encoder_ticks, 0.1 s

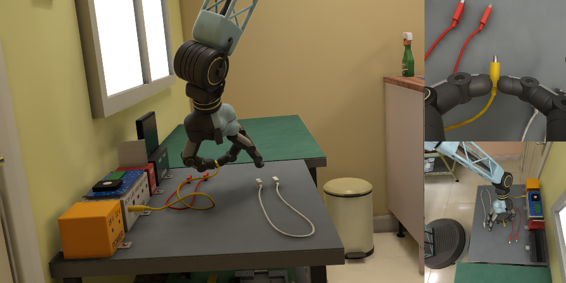R joints 11 68 6 81 130 -50 31, 769 -221 863, -16 -49 -86, -99 4 16, 4, tips 0 -15 158, 30 95 176, 0 12 160, -30 94 176. Torso joints 679. Camera 1006 782 1126, -22 -96 -20, -97 24 -10
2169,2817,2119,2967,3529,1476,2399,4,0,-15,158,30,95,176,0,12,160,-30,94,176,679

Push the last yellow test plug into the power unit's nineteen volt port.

2139,2823,2126,2961,3487,1469,2349,0,0,-1,149,30,95,176,0,-10,145,-30,94,176,679
